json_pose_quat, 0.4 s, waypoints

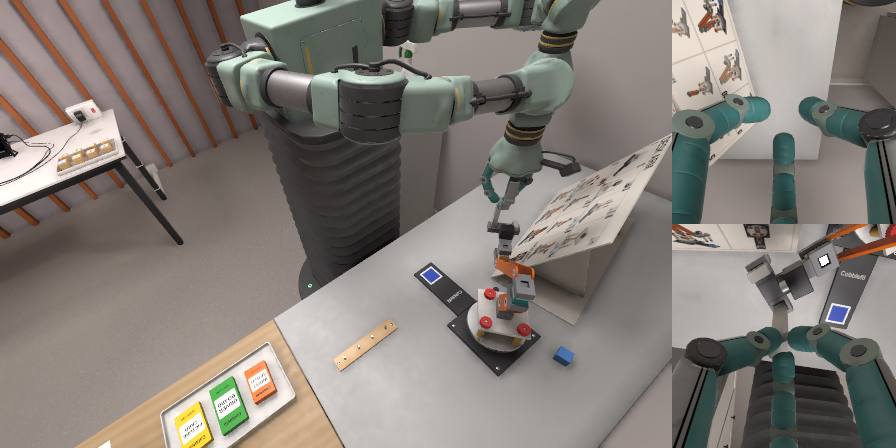R 497 130 239, 2 -1 -100, -33 -95 0, 8, tips 0 -11 146, 10 6 146, -12 6 146. L 405 327 314, 0 0 -100, -87 -50 0, 25, tips 0 21 146, 18 -10 146, -18 -10 146. Base. Camera 737 -382 725, -63 30 -72, 55 82 -14
{"right": {"position": [0.497, 0.130, 0.239], "rotation": [0.004, 0.986, -0.165, 0.012], "gripper": 0.008, "thumb": [0.000, -0.011, 0.146], "index": [0.010, 0.006, 0.146], "middle": [-0.012, 0.006, 0.146]}, "left": {"position": [0.405, 0.327, 0.314], "rotation": [0.001, 0.866, -0.501, 0.001], "gripper": 0.025, "thumb": [0.000, 0.021, 0.146], "index": [0.018, -0.010, 0.146], "middle": [-0.018, -0.010, 0.146]}, "base": [0.000, 0.000, 0.000]}

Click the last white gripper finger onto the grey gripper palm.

{"right": {"position": [0.497, 0.130, 0.190], "gripper": 0.000, "thumb": [0.000, 0.000, 0.140], "index": [-0.003, -0.002, 0.138], "middle": [0.001, -0.003, 0.137]}, "left": {"rotation": [0.001, 0.866, -0.501, 0.002], "gripper": 0.026, "middle": [-0.018, -0.011, 0.147]}}
